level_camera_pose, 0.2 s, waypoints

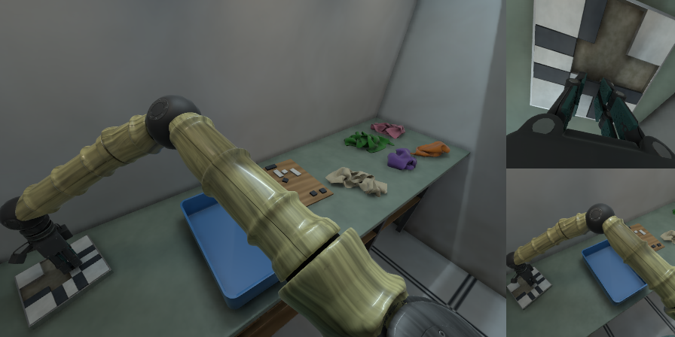R -590 657 381, 0 100 0, -76 0 65, 25. Base. Camera 706, 0 60 80, 100 0 0
R352664345500600500424500565025 B500500500

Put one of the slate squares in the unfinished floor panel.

R352664345499600500424499565021
